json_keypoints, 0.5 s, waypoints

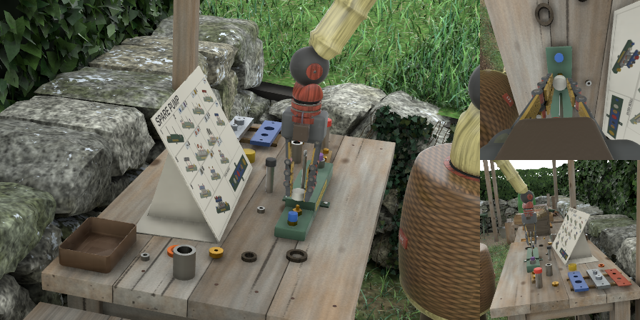R 465 45 90, 0 0 -100, 94 -33 0, 30. Base. Camera 751 1636 804, -9 -92 -38, -100 8 5
{"arm": {"points": [465.0, 45.1, 209.6, 441.6, 52.8, 89.6, 488.5, 36.3, 89.7]}, "base": [0.0, 0.0, 0.000]}

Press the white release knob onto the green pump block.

{"arm": {"points": [464.3, 44.2, 195.7, 455.0, 47.0, 75.7, 473.8, 40.3, 75.8]}, "base": [-0.1, 0.1, 0.000]}
